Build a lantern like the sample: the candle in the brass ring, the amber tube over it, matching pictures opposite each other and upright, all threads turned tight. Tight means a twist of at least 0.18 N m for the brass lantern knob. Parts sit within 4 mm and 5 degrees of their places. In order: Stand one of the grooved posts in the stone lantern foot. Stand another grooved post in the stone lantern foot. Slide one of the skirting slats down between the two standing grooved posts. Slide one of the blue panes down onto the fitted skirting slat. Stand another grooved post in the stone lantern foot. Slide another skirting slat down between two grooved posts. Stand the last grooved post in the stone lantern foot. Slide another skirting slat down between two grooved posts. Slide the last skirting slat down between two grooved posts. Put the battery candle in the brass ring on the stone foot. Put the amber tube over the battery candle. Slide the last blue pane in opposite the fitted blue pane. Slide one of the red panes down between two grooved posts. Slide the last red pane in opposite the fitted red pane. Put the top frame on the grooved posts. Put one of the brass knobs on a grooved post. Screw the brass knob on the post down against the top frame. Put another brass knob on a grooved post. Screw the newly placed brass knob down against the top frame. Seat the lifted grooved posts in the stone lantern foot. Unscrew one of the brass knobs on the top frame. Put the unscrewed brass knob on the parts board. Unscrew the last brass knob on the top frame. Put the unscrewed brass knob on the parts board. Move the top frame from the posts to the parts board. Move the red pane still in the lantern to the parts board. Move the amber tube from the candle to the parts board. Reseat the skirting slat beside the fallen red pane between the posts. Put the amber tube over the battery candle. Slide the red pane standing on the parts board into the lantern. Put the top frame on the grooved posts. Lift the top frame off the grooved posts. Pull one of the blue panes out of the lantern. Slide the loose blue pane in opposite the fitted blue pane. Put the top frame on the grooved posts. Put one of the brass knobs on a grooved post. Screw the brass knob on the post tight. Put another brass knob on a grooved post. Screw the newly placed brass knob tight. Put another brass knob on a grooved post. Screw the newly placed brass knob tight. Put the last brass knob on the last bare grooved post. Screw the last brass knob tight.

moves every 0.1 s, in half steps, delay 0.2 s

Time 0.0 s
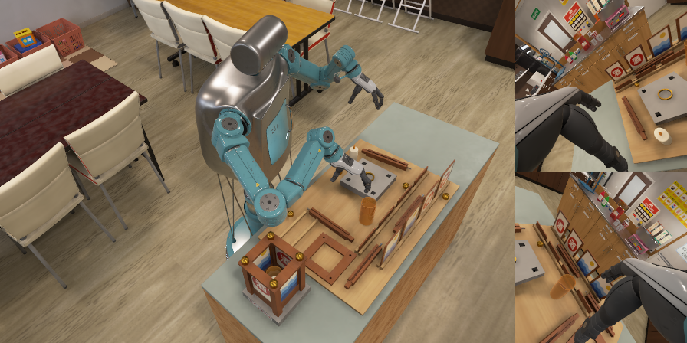C547 R555760470500600500591500459096t515488623i521606624m504606625e487728425 L588758576500600500409500542096t515512623i521394624m504394625e550761634

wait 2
L500496496501502498500
L503492488499504497500e512490498
L504486480500508496500e520482499
L502480473500512494500e524476499
L502476467501514492500e529470496
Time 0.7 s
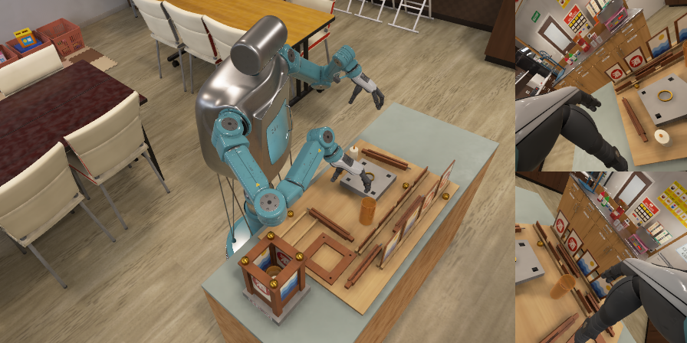C547 R555760470500600500591500458096t515488623i521606624m504606625e487728425 L589757574501600500410501543096t515512623i521394624m504394625e551761634

L502474462501514492500e533462498
L500472461501516492500e537456499
L500470461504518491500e538448502
L499470463504518491500e537442504
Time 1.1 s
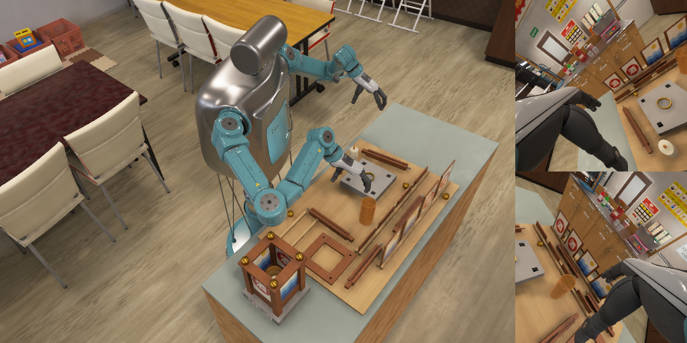C547 R555760470500600500591500459096t515488623i521606624m504606625e487728425 L589752566507600501415506552096t515512623i521394624m504394625e557754633

L498472467506516491500e534436507
L498476473507514492500e531432510
L499478480507512494500e525426514
L500482489506508496500e517426517
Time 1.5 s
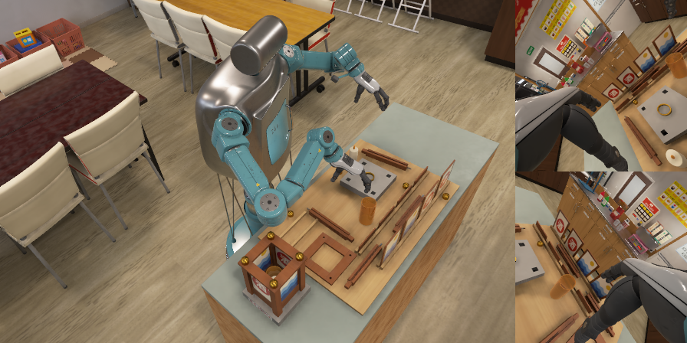C547 R555760470500600500591500458096t515488623i521606624m504606625e487728425 L589746559514599504423509563096t515512623i521394624m504394625e565742633

L503484499508504497500e510424523
L506486507507500498500e504424523
L509490514506496502500e496428526
L512492520503494503500e488434530
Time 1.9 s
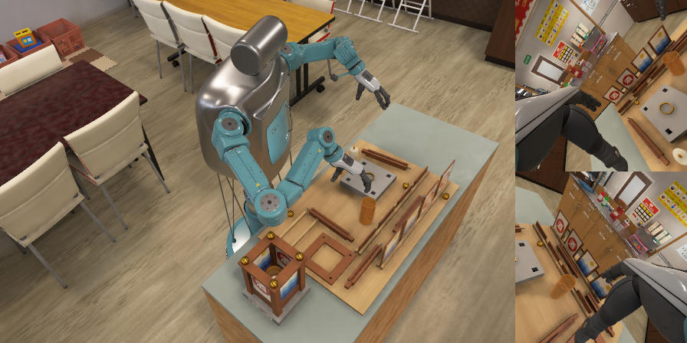C547 R555760470500600500591500459096t515488623i521606624m504606625e487728425 L590742558518598509426507567096t515512623i521394624m504394625e569726637

L511492526500490504500e482442534
L512492530500488504500e479446531
L513492533498486506500e476456534
L511494532495484507500e475462531
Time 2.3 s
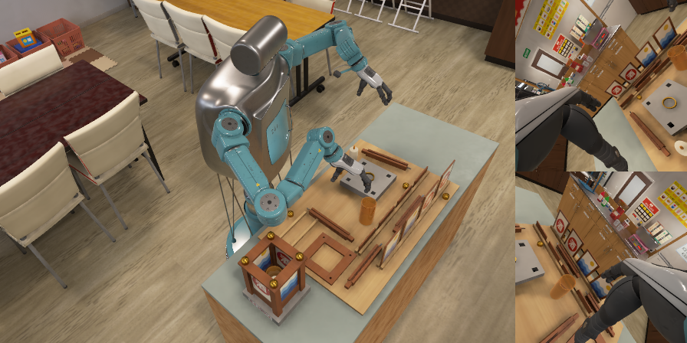C547 R555760470500600500591500459096t515488623i521606624m504606625e487728425 L592740563515598512422504562096t515512623i521394624m504394625e567712643

Re500498500 L509496532493484508500e473470530
L510494530492484510500e471474530
Re500498500 L506496528490486509500e475482527
L506498524491488507500e476490523
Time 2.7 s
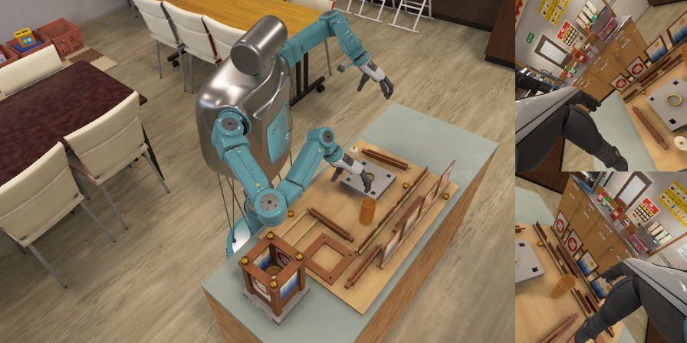C547 R555760470500600500591500459096t515488623i521606624m504606625e487728425 L594739569508599510415502553096t515512623i521394624m504394625e562703649

L505498519491488505500e481494516
L505498515491490505500e482490514
L502498512493492506500
L502498507494494504500
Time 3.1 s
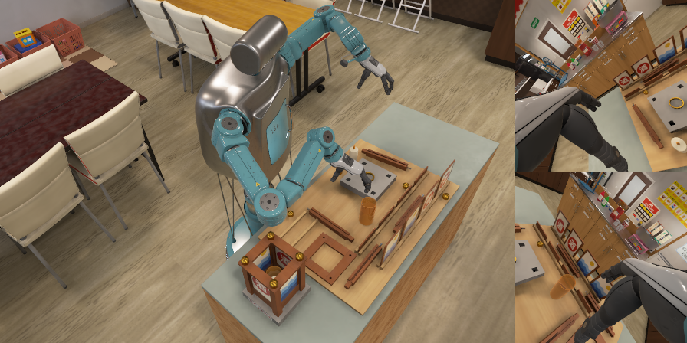C547 R555760470500600500591500459096t515488623i521606624m504606625e487728425 L595738574502600503411501545096t515512623i521394624m504394625e557701654

L500500504
L501500503
hold
hold
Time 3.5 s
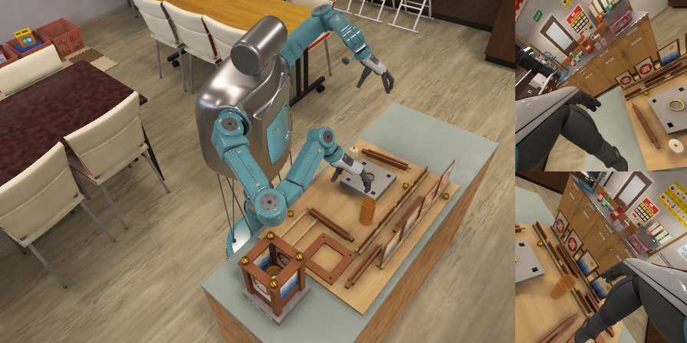C547 R555760470500600500591500459096t515488623i521606624m504606625e487728424 L595738575500600500409500542096t515512623i521394624m504394625e555700656

R482482476
R463464451
R450450435
R446446429
R445442427
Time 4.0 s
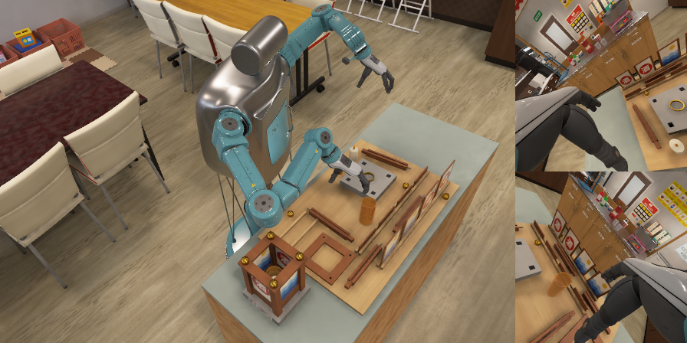C547 R551757465500600500591500459096t515488623i521606624m504606625e482726421 L595738575500600500409500542096t515512623i521394624m504394625e555701656

R443442426
R443444426
R443444426
R446442425
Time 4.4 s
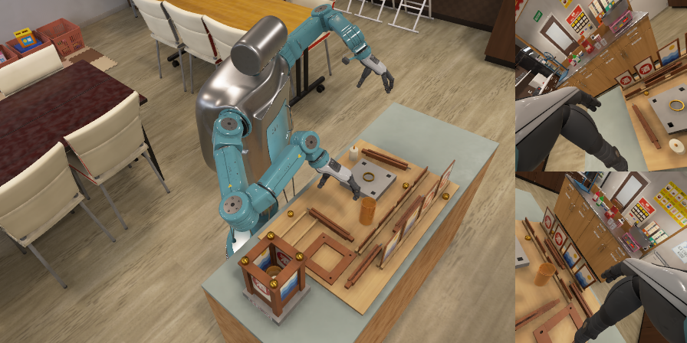C547 R540745450500600500591500459096t515488623i521606624m504606625e463718416 L595738575500600500409500542096t515512623i521394624m504394625e555701656

R447444428
R450452435
R460462448
R478476470
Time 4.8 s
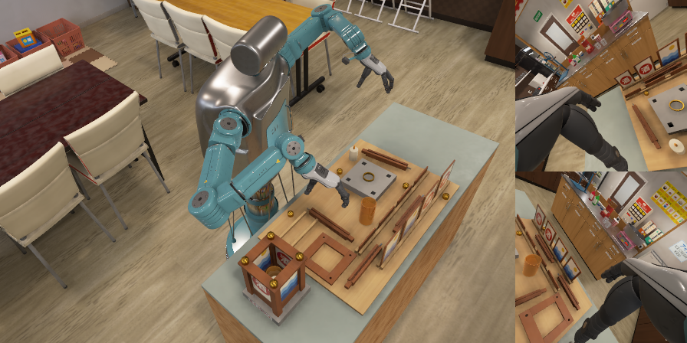C547 R528733434500600500591500459096t515488623i521606624m504606625e443711416 L595738575500600500409500542096t515512623i521394624m504394625e555701656

hold
hold
hold
B500501499
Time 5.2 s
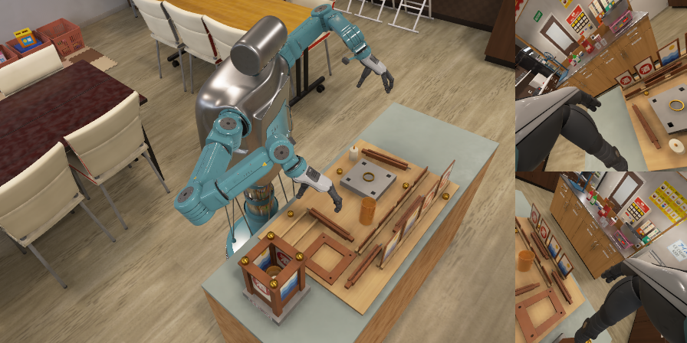C547 R522727427500600500591500459096t515488623i521606624m504606625e436709417 L595738575500600500409500542096t515512623i521394624m504394625e555701656

B500510489
B499525472
B499539457
B500544451
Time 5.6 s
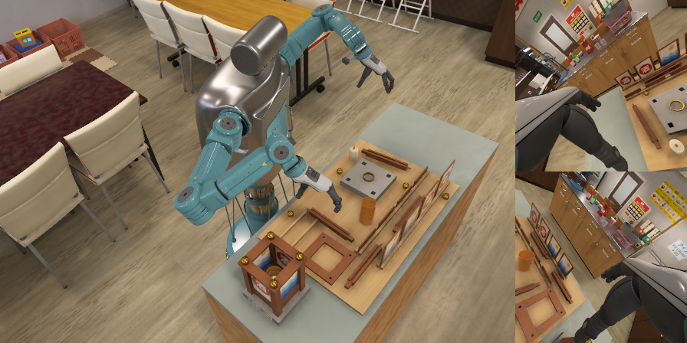C547 R521727427500600500591500457096t515488623i521606624m504606625e436709419 L596738574500600500410500543096t515512623i521394624m504394625e557700657

B500540456
B499527470
B499512485
B498512485
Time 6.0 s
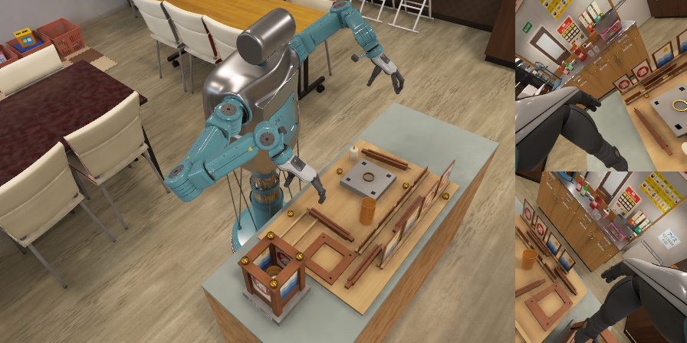C547 R512727439500600500584500446096t515488623i521606624m504606625e426709440 L606738574500600500416500555096t515512623i521394624m504394625e577700659

B495524470
R502498505 B493538455
R505496510498500499500 B492543451
B493538458
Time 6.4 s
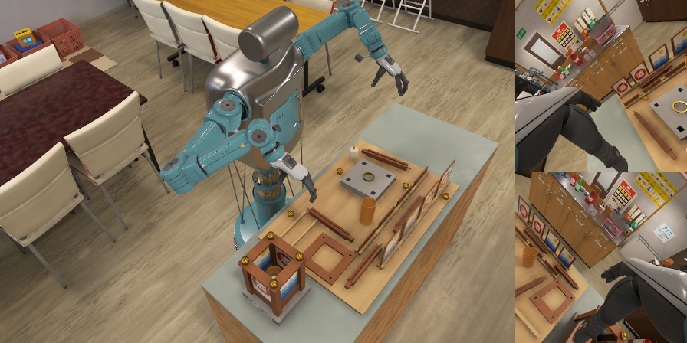C547 R506728442500600501580500440096t515488623i521606624m504606625e421709451 L609738571500600501420500560096t515512623i521394624m504394625e587700660

B495523473
hold
hold
hold
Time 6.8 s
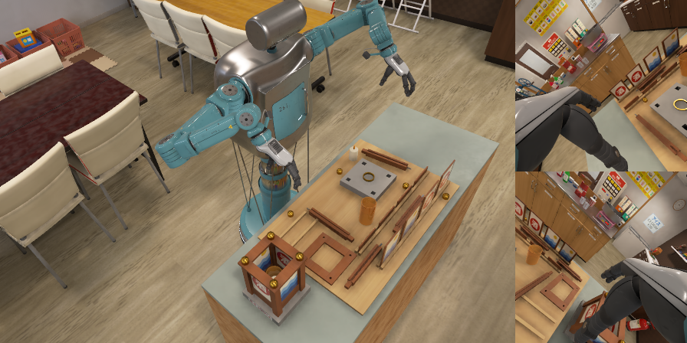C547 R498727455500600499572499431096t515488623i521606624m504606625e413709474 L615738571500600500428500569096t515512623i521394624m504394625e604700660

hold
hold
hold
R498500499
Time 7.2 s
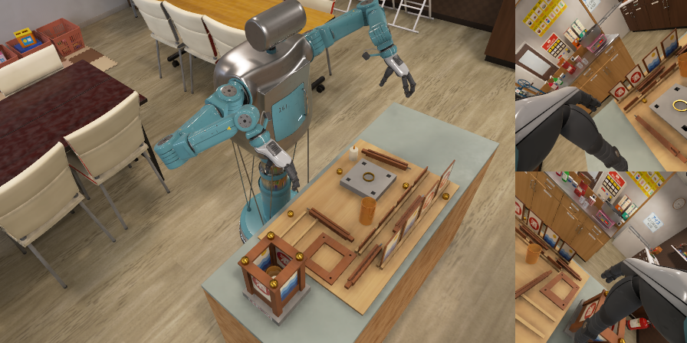C547 R497727454500600500572500431096t515488623i521606624m504606625e412709474 L615738570500600500428500570096t515512623i521394624m504394625e604700660

hold
hold
hold
hold
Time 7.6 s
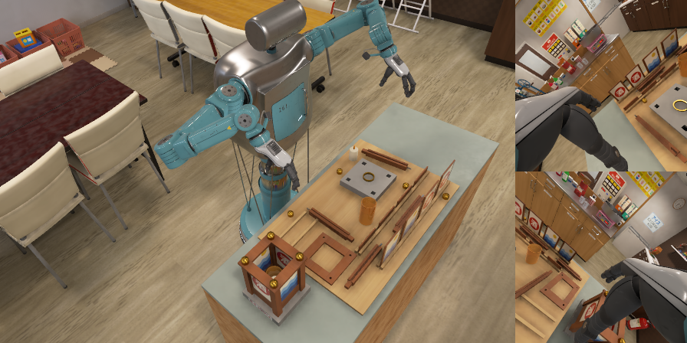C547 R497727454500600500572500431096t515488623i521606624m504606625e412709474 L615738570500600500428500570096t515512623i521394624m504394625e604700660

R501510498e503514497 L501510498e507526494
R501528498e506534496 L501528498e512560492
R503542499e507552494 L503544499e513582488
R502546501e507554494 L503544499e513584488
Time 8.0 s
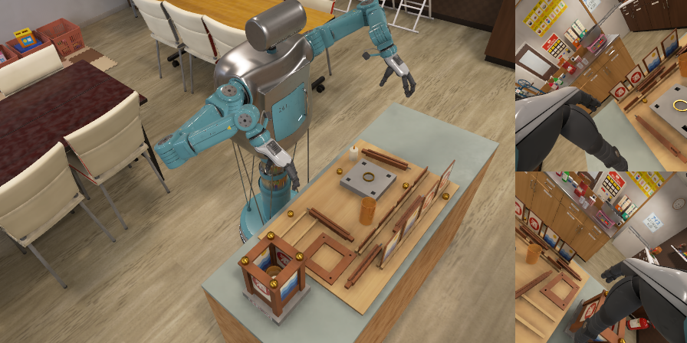C547 R497728455500600500572499431096t515488623i521606624m504606625e413710474 L615739570500600500428500570096t515512623i521394624m504394625e604702659

R499540502e503528497 L499538502e511576489
R497524501e499522502 L497524501e506560490
R497506501e504522500 L497508501e504536491
Re506518496
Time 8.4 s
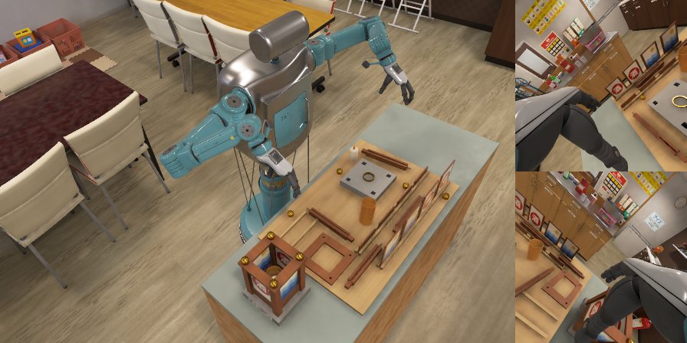C547 R497737454500600500572500431096t515488623i521606624m504606625e413720473 L615748570500600500428500570096t515512623i521394624m504394625e607720657

L500498500
hold
hold
hold
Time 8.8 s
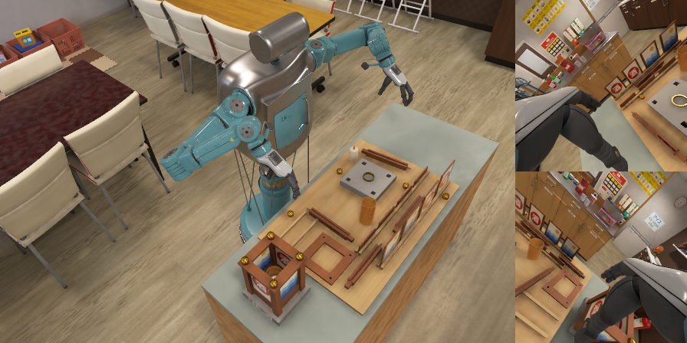C547 R497738455500600500572500431096t515488623i521606624m504606625e414723472 L615749570500600500428500570096t515512623i521394624m504394625e607724656

Li499500500m500513500
Li496500500m500539491
Li495500500m501557468
Li495500500m502547453
Lm502524459
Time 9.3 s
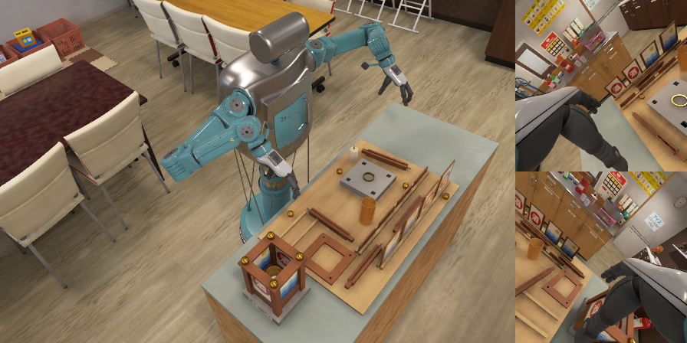C547 R497738455500600500572500431096t515488623i521606624m504606625e414723472 L615749570500600500428500570095t515512623i520394624m504410625e607724656

hold
hold
hold
hold
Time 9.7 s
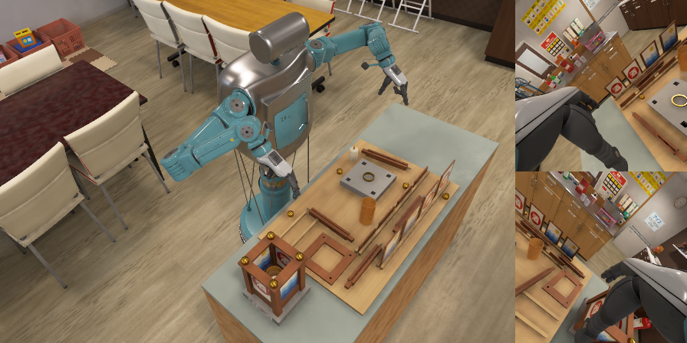C547 R497738455500600500572500431096t515488623i521606624m504606625e414723472 L615749570500600500428500570072t515512623i515395624m506456576e607724656

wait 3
L476514478500512500500t500496501i500509502
L453528456500524500500t500491502i500515502
L440536440500532500500t500488501i500516501
L433538435500536500500t500487500i500512500
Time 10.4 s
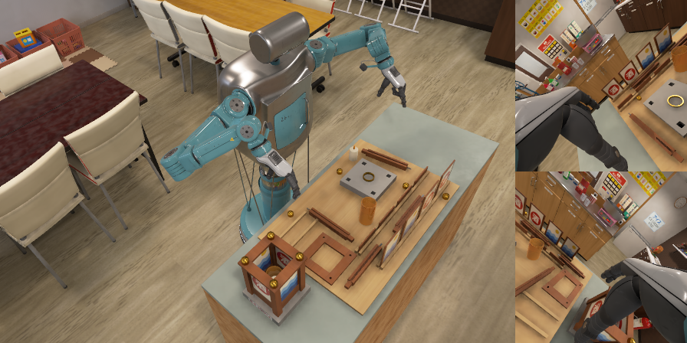C547 R497738455500600500572500431096t515488623i521606624m504606625e414723472 L612751567500600500432500574067t515510624i515400625m506457575e608725655

L431542434500536500500t500490500i500510500
L431542434500536500500t500489500i500512500
L429542434500538500500t500488500i500512500
L429540434500538500500t500489500i500510500
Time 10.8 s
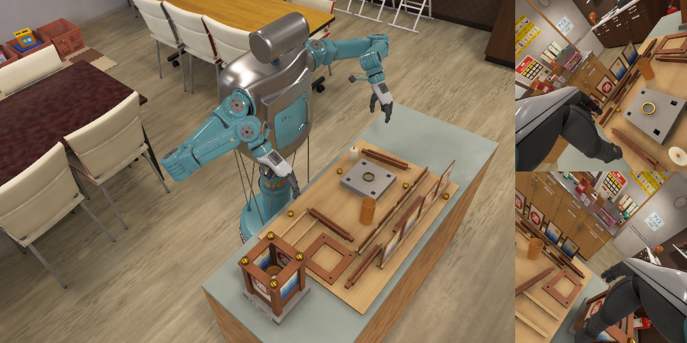C547 R497738455500600500572500431096t515488623i521606624m504606625e414723472 L598759553500600501453500588044t515496625i515416626m506457575e612731642

L429540434499536502500t500490500
L432540432497536501500t500491500i500503500e497530426
L431540434498536499500t500493499i501511498m500500499e492528426
L431540434500536500500t500501500i500501500m500499500e487528424
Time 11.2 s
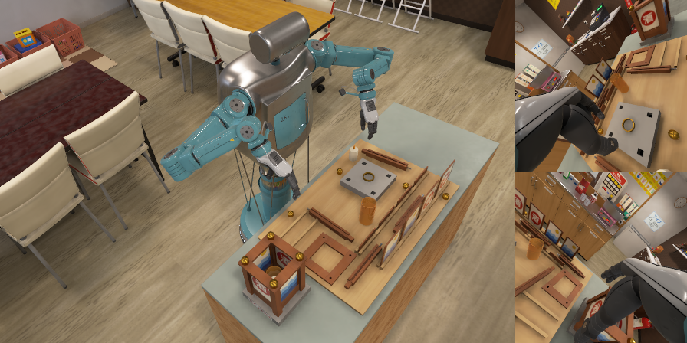C547 R497738455500600500572500431096t515488623i521606624m504606625e414723472 L582768539500600501479499598026t515483625i515428626m506457575e614738626

L429540434499538502500t500498500i500502500m500499500e482528424
L429542434499538502500t500499500i499495500m500500501
L431542434498536499500t500498500i500498500
L432540432498536499500
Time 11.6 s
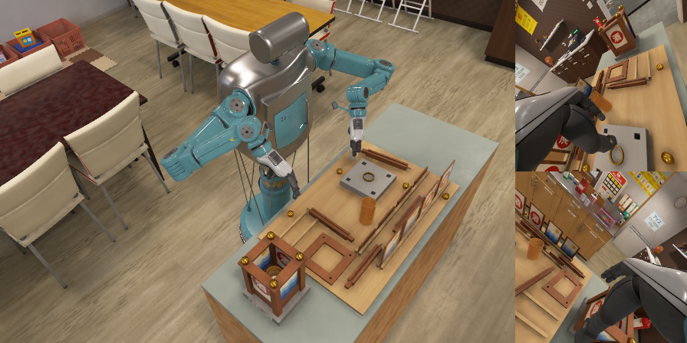C547 R497738455500600500572500431096t515488623i521606624m504606625e414723472 L568777525500600501507499600021t515479624i515431625m506456574e611744609

L431540434500536500500
L431540434500536500500m500500499
L431540434497536501500
L429540434497536501500
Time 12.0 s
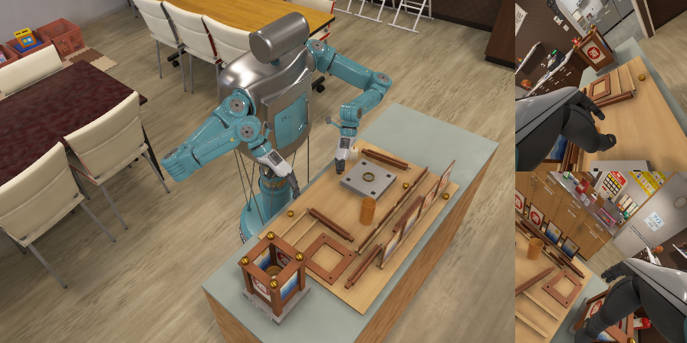C547 R497738455500600500572500431096t515488623i521606624m504606625e414723472 L553785511501600501533499594020t515478624i516429625m506456575e604749592

L429540434499538502500
L431542434500536500500
L436544438498534499500e435500436
L442548445498530499500e439490442
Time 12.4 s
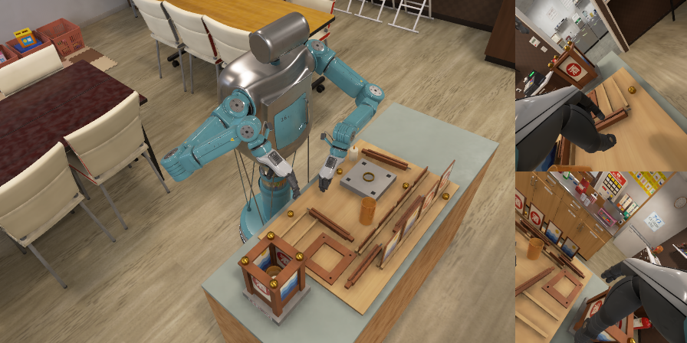C547 R497738455500600500572500431096t515488623i521606624m504606625e414723472 L538794496500600501558499582020t515478624i516429625m506456574e593752577

L462552461497520501500e453498460
L482554480498510499500
L496536494500504500500
L498512499
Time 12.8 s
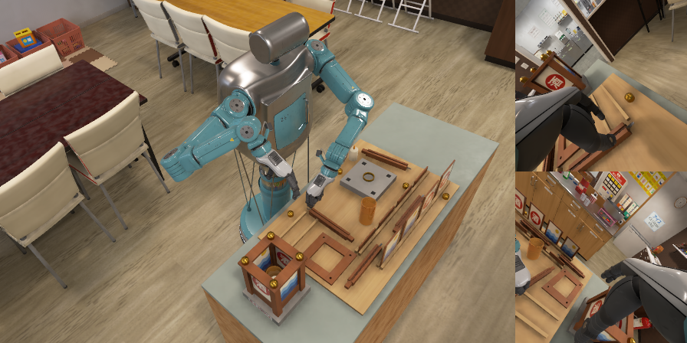C547 R497738454500600500572500431096t515488623i521606624m504606625e414723472 L527805486500600500572500569020t515478624i516429625m506456574e580752565

L500502500
hold
hold
hold
hold
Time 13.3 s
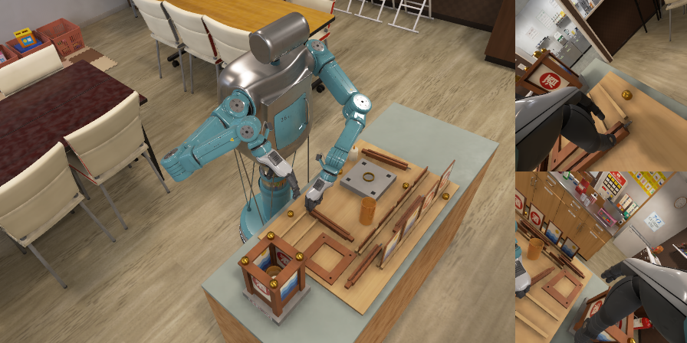C547 R497738455500600500572500431096t515488623i521606624m504606625e414723472 L527808486500600500573500569020t515478624i516429625m506456574e578754564

L502520501
L503542499
L501552498
L500548500
L500530500
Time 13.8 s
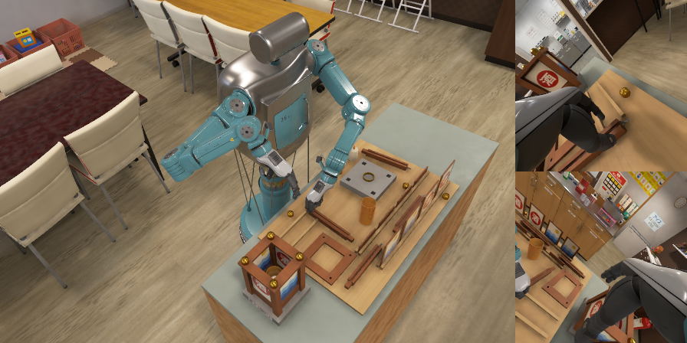C547 R497738455500600500572500431096t515488623i521606624m504606625e414723472 L527812486500600500573500569020t515478624i516429625m506456574e577756564

hold
L500500500
Lt500497500i500502500
Lt500495500i500504500
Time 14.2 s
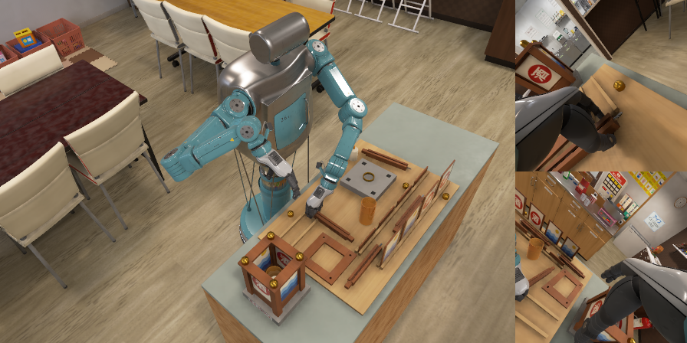C547 R497738455500600500572500431096t515488623i521606624m504606625e414723472 L527819486500600500573500569020t515478624i516429625m506456574e574759565

Li500504500
Lt500495500i500504500
Lt500496500i500504500
Lt500496500i500504500
Lt500496500i500505500
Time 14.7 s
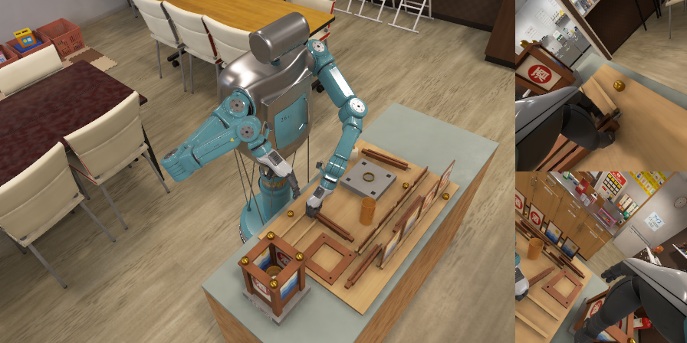C547 R497738455500600500572500431096t515488623i521606624m504606625e414723472 L527819486500600500573500569013t516473624i516433625m506456574e574759565

Lt500496499i500504499
Lt500492497i501508497m500500497
Lt501487496i502512496
Lt501488496m500500497
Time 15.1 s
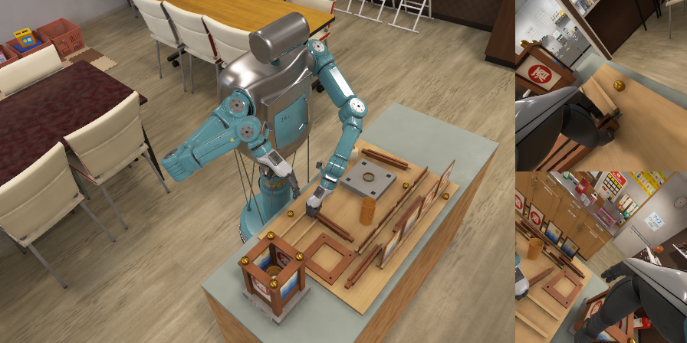C547 R497738455500600500572500431096t515488623i521606624m504606625e414723472 L527819486500600500573500569010t515471625i515435626m506456574e574759565

Lt501488497i501512497m500500497
Lm500500497
Lm500500497
hold
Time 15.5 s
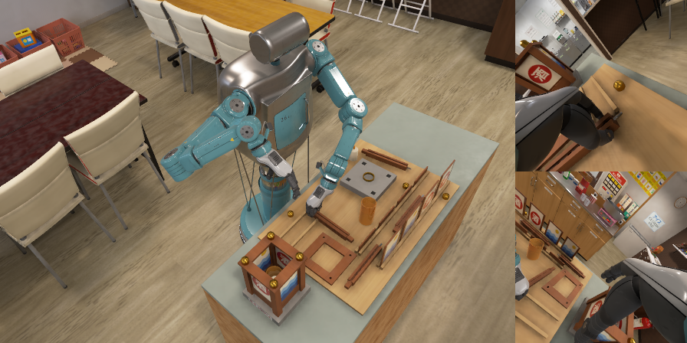C547 R497738455500600500572500431096t515488623i521606624m504606625e414723472 L527819486500600500573500569008t515470624i515436625m507456570e574759565

L501494498m500500497
L503466497496500499500
L507434492495500496500
L511418487494500493500m500500497e525454491
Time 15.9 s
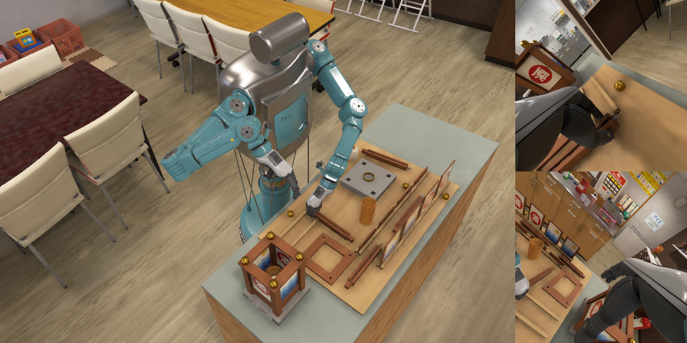C547 R497738455500600500572500431096t515488623i521606624m504606625e414723472 L527818485500600500573500569009t515470624i515437625m507456567e574759565

L515412482494500493500e522446487
L521414478493500495500e521434485
L526418472493500495500m500499499e515434484
L529418470494500493500e508442484
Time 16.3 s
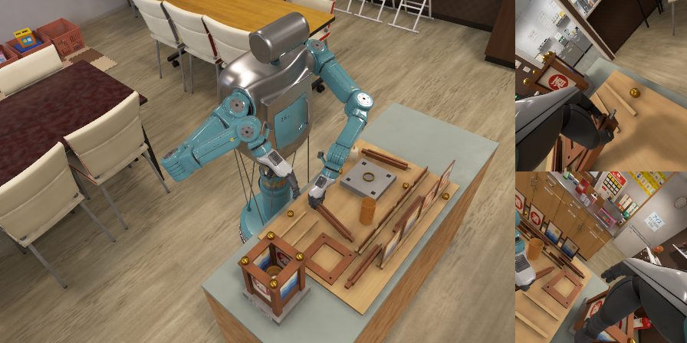C547 R497738455500600500572500431096t515488623i521606624m504606625e414723472 L530800482505600495573500569009t515470624i515437625m507456563e579750563

L526418472e504438484
L519420479497500497500e504438489
L508430490e503450493
L501458498
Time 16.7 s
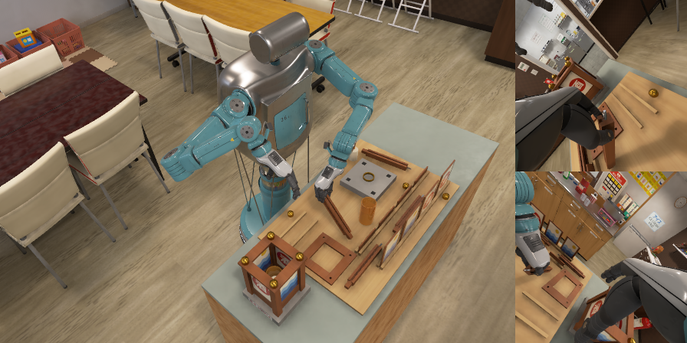C547 R497738455500600500572500431096t515488623i521606624m504606625e414723472 L536783476508599492573500569009t515470624i515436625m507455563e582737560

L500484500
hold
hold
hold
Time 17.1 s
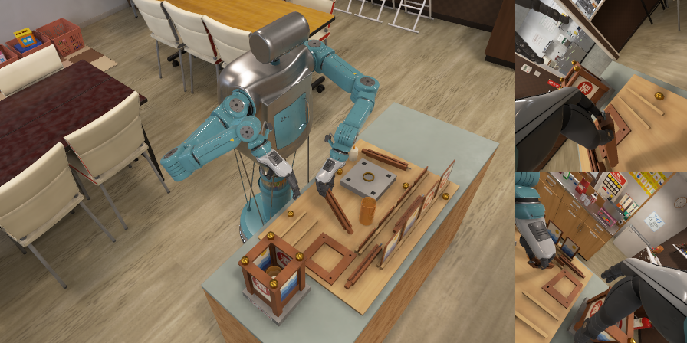C547 R497738455500600500572500431096t515488623i521606624m504606625e414723472 L537775476509599491573500569009t515470624i515436625m507455563e582730559

hold
hold
L508482523506500507500t501482494i503518494e521482512
L515466549514500514500t502478493i504521492e539474526
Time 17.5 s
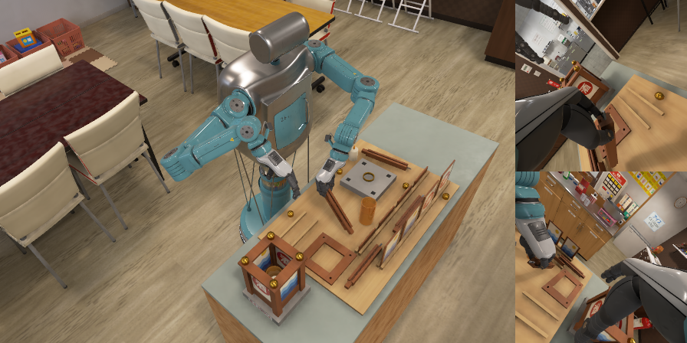C547 R497738455500600500572500431096t515488623i521606624m504606625e414723472 L537775476509599491573500569009t515470624i515436625m507455563e582730559

L522464575517500517500t502477492i504522491e556482543
L523474589518500520500e561500554
L527482596520500521500e561506563
L528486599520500521500e559512568
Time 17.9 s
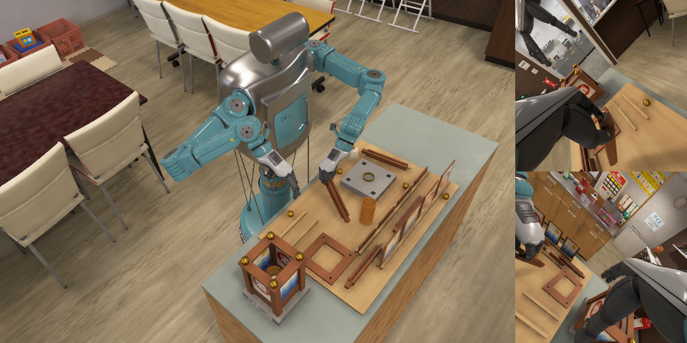C547 R497738455500600500572500431096t515488623i521606624m504606625e414723472 L540769488499600500573501569008t515469624i516437625m507455563e590726564

L532488599521500519500e552524570
L538488594521500519500e545526571
L548486590521500519500e542518574
L556486587520500521500e537514575
